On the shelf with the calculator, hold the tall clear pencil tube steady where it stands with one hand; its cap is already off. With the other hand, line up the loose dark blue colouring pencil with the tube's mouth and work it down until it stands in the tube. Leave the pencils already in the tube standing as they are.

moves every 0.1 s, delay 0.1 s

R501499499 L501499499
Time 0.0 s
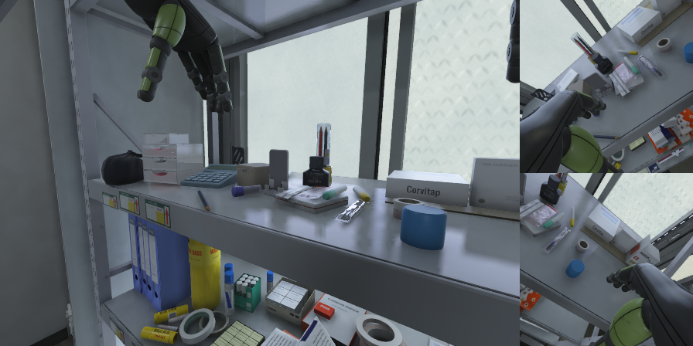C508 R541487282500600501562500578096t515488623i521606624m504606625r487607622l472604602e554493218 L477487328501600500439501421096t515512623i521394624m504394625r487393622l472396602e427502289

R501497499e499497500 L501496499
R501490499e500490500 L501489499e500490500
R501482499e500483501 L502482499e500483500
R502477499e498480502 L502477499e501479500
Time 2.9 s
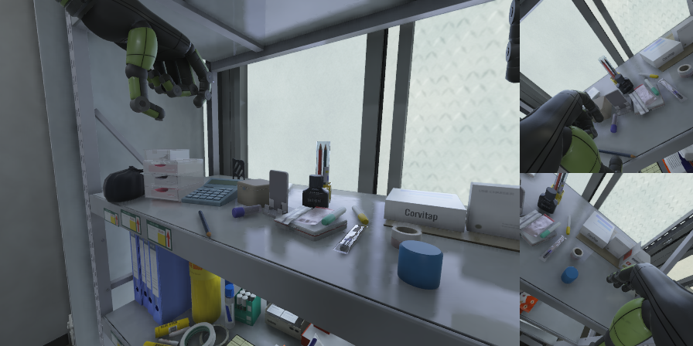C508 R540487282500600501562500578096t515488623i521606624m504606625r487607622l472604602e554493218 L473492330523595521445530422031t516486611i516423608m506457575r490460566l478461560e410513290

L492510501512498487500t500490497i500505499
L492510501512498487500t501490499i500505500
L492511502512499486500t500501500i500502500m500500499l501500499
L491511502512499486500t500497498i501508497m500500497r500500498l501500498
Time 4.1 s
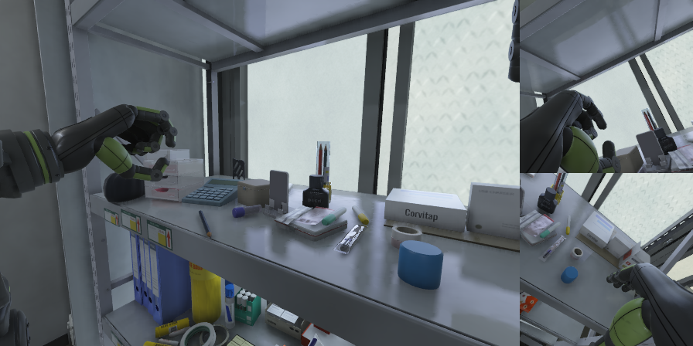C508 R541487282500600501562499578096t515488623i521606624m504606625r487607622l472604602e554493218 L467508340568542561485589456009t518471606i518436607m506457574r490460566l479461559e404575321

L534519536505512502500i500499500e523535509
L535517536503513505500
L533517533502513507500
L530516531501512510500
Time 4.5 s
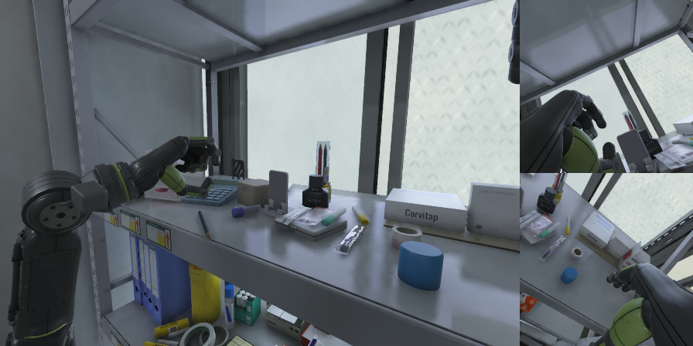C508 R541487282500600501562500578096t515488623i521606624m504606625r487607622l472604602e554493217 L482517355576541550473590466011t517472606i518434608m506457575r490460567l479461560e415590326

L523514526499511513500
L513510517498508516500
L504506507498505517500e486468497
L496503499497503517500
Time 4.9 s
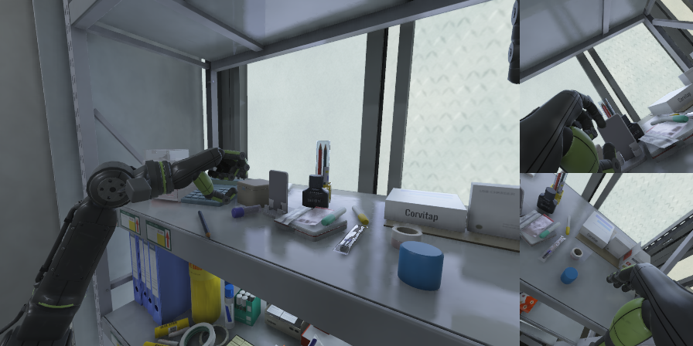C508 R541487282500600501562500578096t515488623i521606624m504606625r487607622l472604602e554493217 L491524365572558538450581470011t517472606i518434608m506457575r490460567l479461560e413584326

L491502496496501518500e492471498
L489502495496500518500e507481508
L490503496496500518500
L491503496496500518500
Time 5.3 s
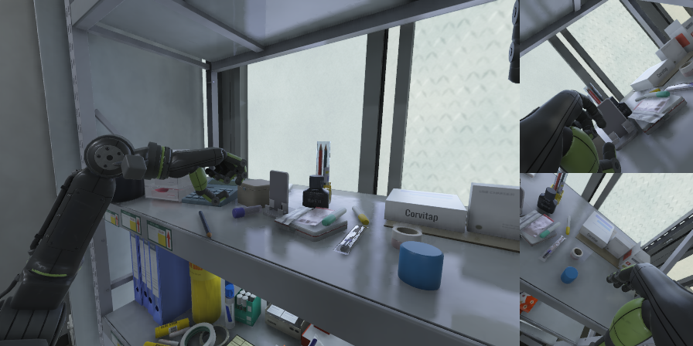C508 R541487282500600501562499578096t515488623i521606624m504606625r487607622l472604602e554493217 L486527365554577533430563467011t517472606i518434608m506457575r490460567l479461560e411572327

L491503496497500518500
L491503495497501518500
L490503494496501519500
L490503494496500519500e511480504
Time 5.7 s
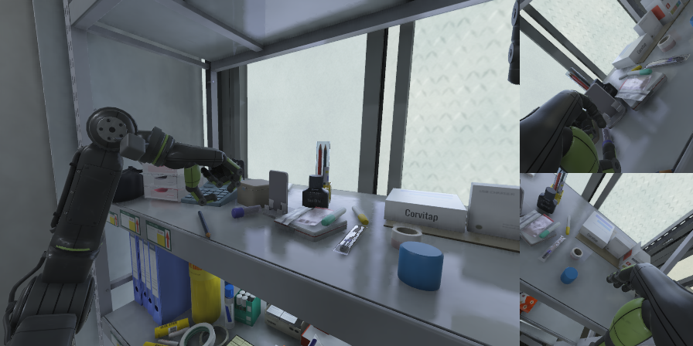C508 R541487282500600500562500578096t515488623i521606624m504606625r487607622l472604602e554493217 L481529363531591527415540465011t517472606i518434608m506457575r490460567l479461560e420565332

L491504494496500518500e502479498
L491504495496500518500e501480497
L491507495497501517500e503486499
L493515495498501514500e496495497
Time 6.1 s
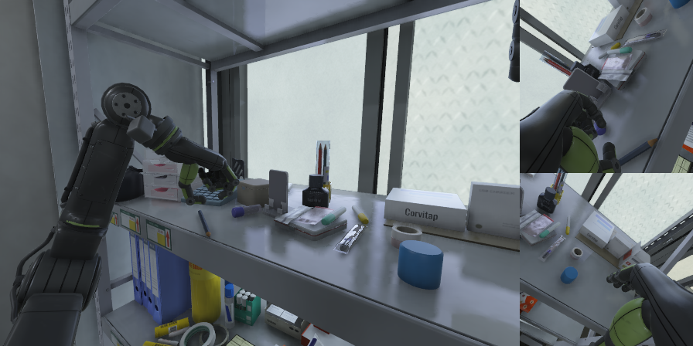C508 R541487282500600501562500578096t515488623i521606624m504606625r487607622l472604602e554493217 L475532361504598522408512463011t517472606i518434608m506457575r490460567l479461560e423556333

L496520497498500510500e487502493
L498520498e483505491
L499515497500500501500e485507492
L499506497
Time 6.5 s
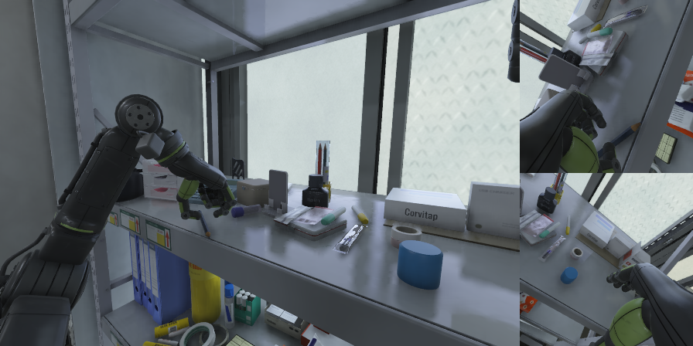C508 R541487282500600500562500578096t515488623i521606624m504606625r487607622l472604602e554493217 L473541360492598519407500463011t517472606i518434608m506457575r490460567l479461560e419555331

hold
hold
hold
L501499499
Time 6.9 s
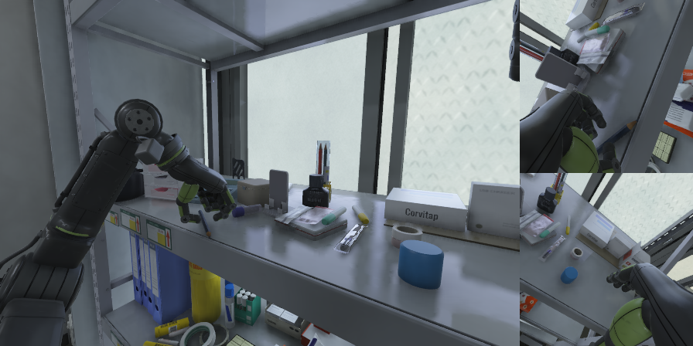C508 R541487282500600501562500578096t515488623i521606624m504606625r487607622l472604602e554493217 L473541360493598519407500464011t517472606i518434608m506457575r490460567l479461560e417556330

hold
L500498498
hold
L501498497
hold
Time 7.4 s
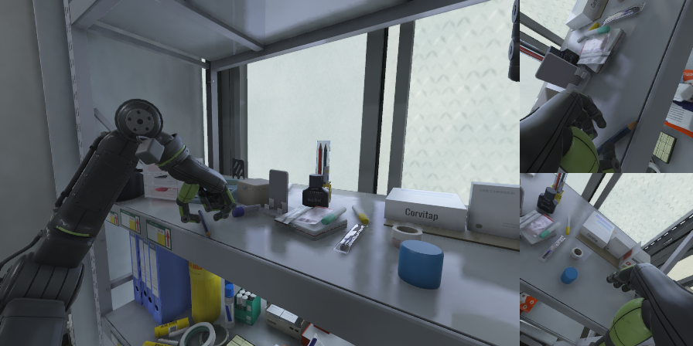C508 R541487282500600501562500578096t515488623i521606624m504606625r487607622l472604602e554493217 L473541360493598519407500464011t517472606i518434608m506457575r490460567l479461560e418556330

hold
hold
Le496497497
Le491495493
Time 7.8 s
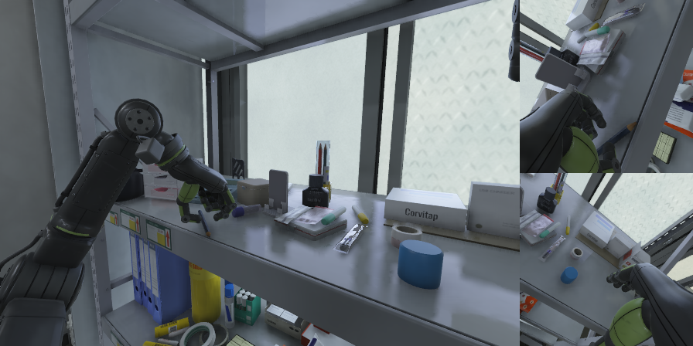C508 R541487282500600501562500578096t515488623i521606624m504606625r487607622l472604602e554493217 L473541360493598519407500464011t517472606i518434608m506457575r490460567l479461560e418556330

Le490494492
Le491493492
Le492493492
Le493494493
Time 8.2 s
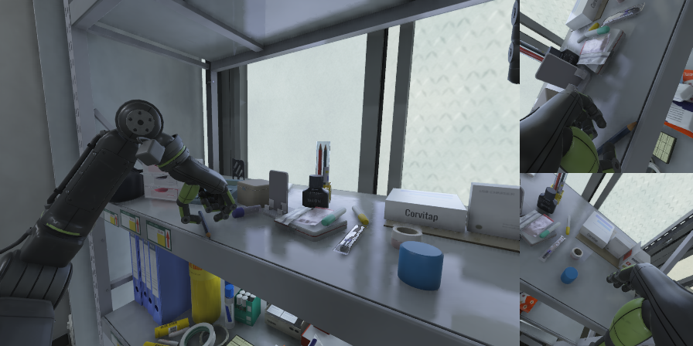C508 R541487282500600501562500578096t515488623i521606624m504606625r487607622l472604602e554493217 L473542360492598519407500464011t517472606i518434608m506457575r490460567l479461560e414553327

Le493494493
Le493495493
Le494495493
Le494494493
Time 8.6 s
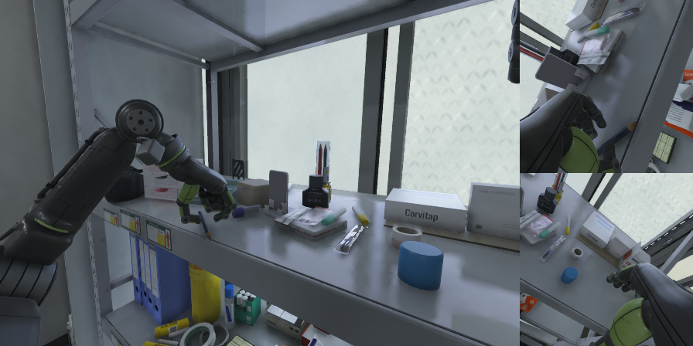C508 R541487282500600501562500578096t515488623i521606624m504606625r487607622l472604602e554493217 L473541360492598519407500464011t517472606i518434608m506457575r490460567l479461560e411551324

Le495495494
Le495493493
Le495494493
L501498498500500500500e495494493
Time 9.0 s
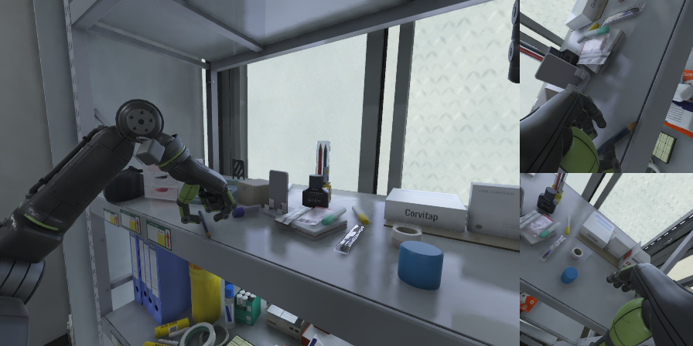C508 R541487282500600501562500578096t515488623i521606624m504606625r487607622l472604602e554493217 L473541360492598519407500464011t517472606i518434608m506457575r490460567l479461560e409548321

Le495492492
hold
hold
hold
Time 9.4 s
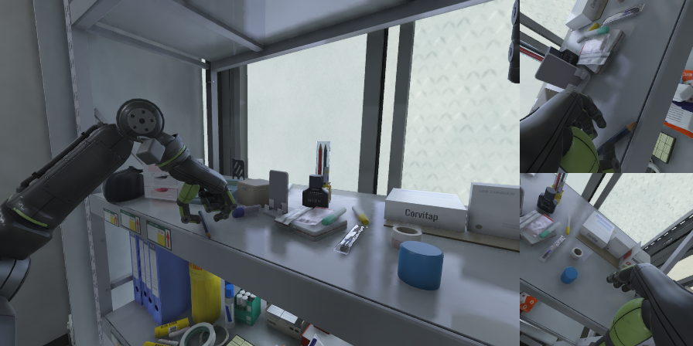C508 R541487282500600501562500578096t515488623i521606624m504606625r487607622l472604602e554493217 L473541360492598519407500464011t517472606i518434608m506457575r490460567l479461560e407545318

hold
L500501498
L500503497500501500500
L500503496
L501503496
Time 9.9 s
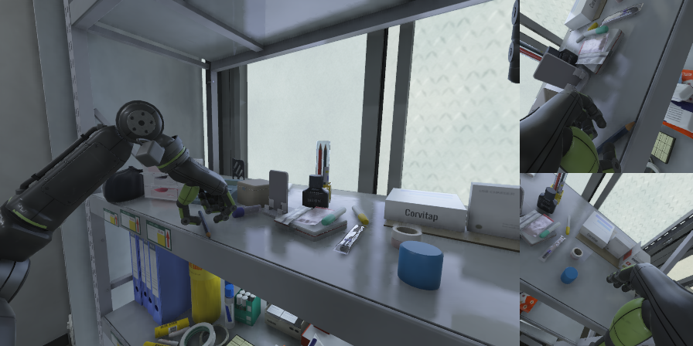C508 R541487282500600501562500578096t515488623i521606624m504606625r487607622l472604602e554493217 L473542360492598519407500464011t517472606i518434608m506457575r490460567l479461560e407546318

L501504497500501500500
L500505497
L500504498
L501504498e500508503
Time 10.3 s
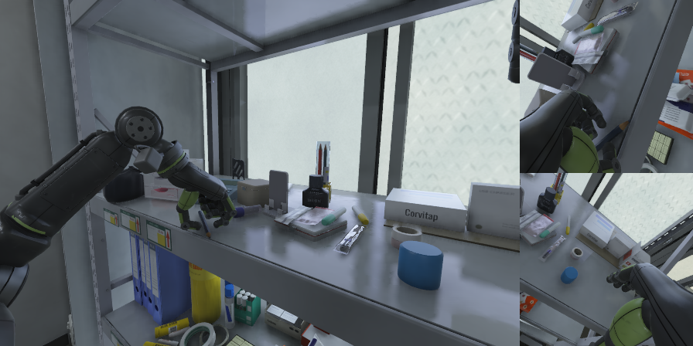C508 R541487282500600501562500578096t515488623i521606624m504606625r487607622l472604602e554493217 L473545359493598519406500465011t517472606i518434608m506457575r490460567l479461560e406548318

L501504498e500508503
L500504499e500506502
L500498498
hold
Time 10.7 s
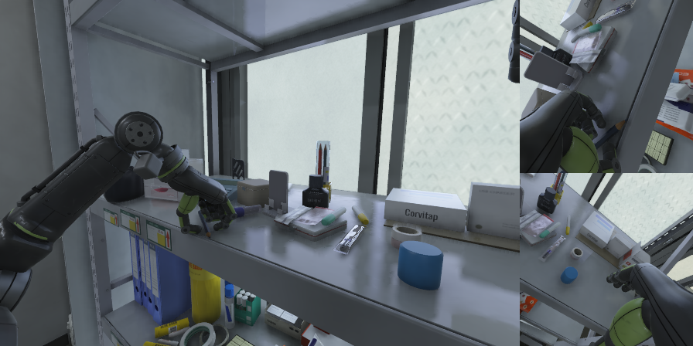C508 R541487282500600501562500578096t515488623i521606624m504606625r487607622l472604602e554493217 L473546359493598519406500465011t517472606i518435607m506457575r490460567l479461560e406550319

Li500500501
hold
L501499499
hold
L500499499t500495500i500505500
hold
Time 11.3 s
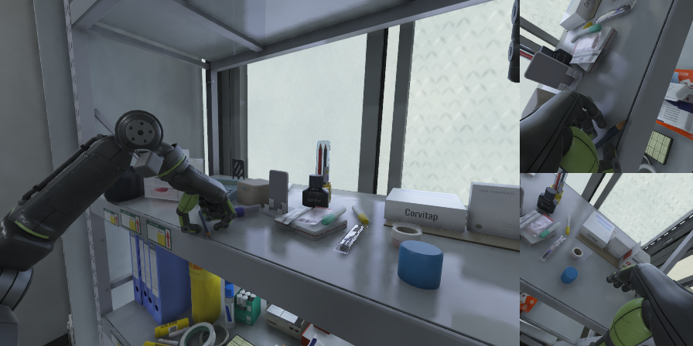C508 R541487282500600501562500578096t515488623i521606624m504606625r487607622l472604602e554493217 L473546359493598519406500465011t517472606i518435608m506457575r490460567l479461560e407549319

Li500505500
Li500505500
Lt500499500i500505500
Lt500498500i500505500
